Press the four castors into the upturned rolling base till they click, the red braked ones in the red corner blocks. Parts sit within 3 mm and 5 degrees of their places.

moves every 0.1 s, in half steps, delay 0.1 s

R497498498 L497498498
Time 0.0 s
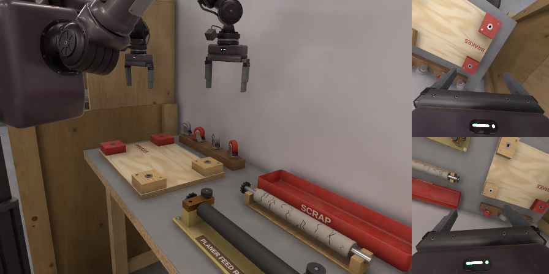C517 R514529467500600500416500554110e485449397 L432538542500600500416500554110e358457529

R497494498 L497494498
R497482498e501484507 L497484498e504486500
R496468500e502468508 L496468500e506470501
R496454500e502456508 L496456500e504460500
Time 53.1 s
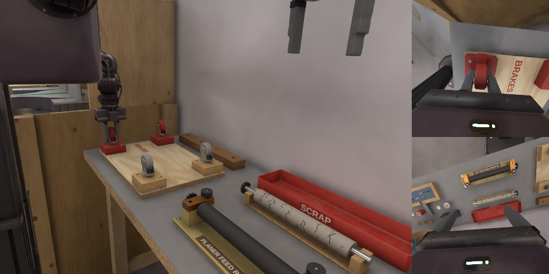C517 R542500366500600500459500591110e480420322 L407590520499600501582500557028e350471523

hold
hold
hold
hold
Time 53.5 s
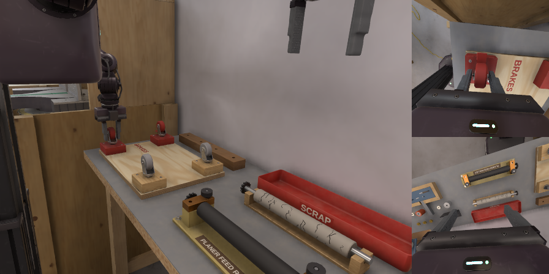C517 R542500366500600500459500591110e480420322 L407589520500600500582500557042e350471523

L500496500500500500518
L500478500
L498456499
L497430498
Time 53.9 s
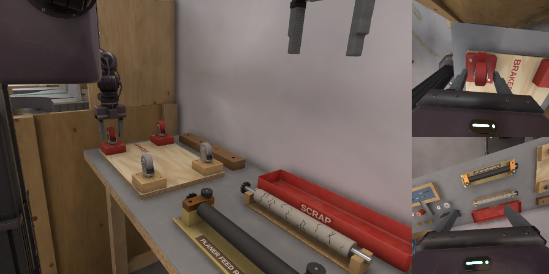C517 R542500366500600500459500591110e480420322 L407586520500600500582500557060e349470522

L497412496e463496463
L497406496
L498410499
L498430499e492476486
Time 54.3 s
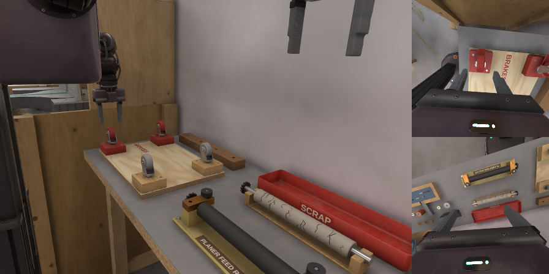C517 R542500365500600500459500591110e480420322 L407569520500600500582500557060e340469513

L498450499e497472494
L498474499e501484498
Le501494503
hold
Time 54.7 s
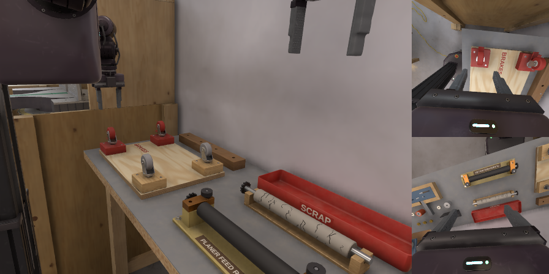C517 R542500365500600500459500591110e480420323 L407557520500600500582500557060e339464511

hold
hold
L499498497
hold
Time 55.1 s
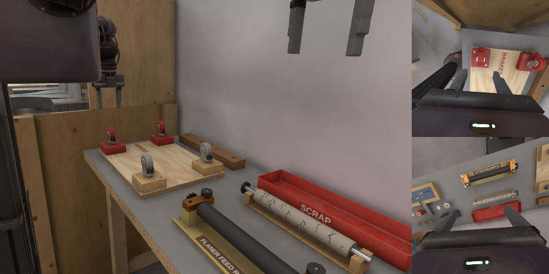C517 R542500365500600500459500591110e480420322 L407557520500600500582500557060e339464511

hold
hold
hold
hold
